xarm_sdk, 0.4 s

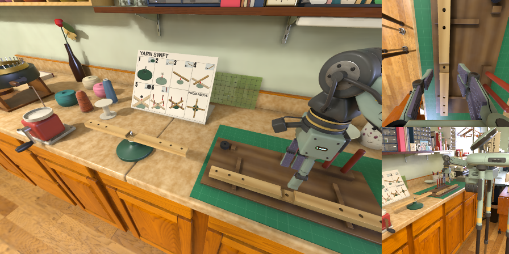R 560 -108 117, 0 0 -100, 100 1 0, 54. Base. Camera 236 33 445, 74 30 -61, 38 -93 0
arm.set_servo_cartesian([560.3, -108.2, 117.1, -179.9, -0.1, 90.6])
arm.set_gripper_position(381)
base.move(0.0, 0.0, 0.0)

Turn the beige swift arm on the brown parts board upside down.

arm.set_servo_cartesian([558.8, -228.1, 115.8, -179.9, 0.3, 90.6])
